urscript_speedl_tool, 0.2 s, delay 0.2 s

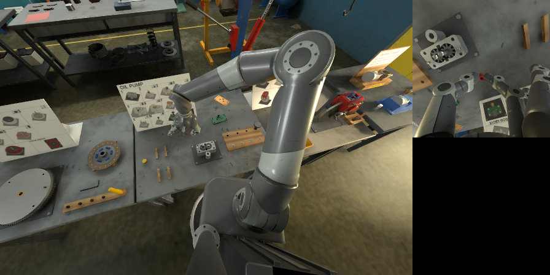R -99 673 418, -1 100 1, -98 -1 19, 8, tips 0 -16 176, 30 108 170, 0 15 178, -30 108 170. Base. Head 8 60. Camera 792, 0 87 50, 100 0 0

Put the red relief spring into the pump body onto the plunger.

speedl(in_tool([0.109, -0.178, -0.012, 0.00, 0.00, 0.00]), a=5)
rq_move(255)
set_thumb([0.000, 0.000, 0.000])
set_index([0.000, 0.000, 0.000])
set_middle([0.000, 0.000, 0.000])
set_ring([0.000, 0.000, 0.000])
set_base([0.000, 0.000, 0.00])
set_head([0.00, 0.00])
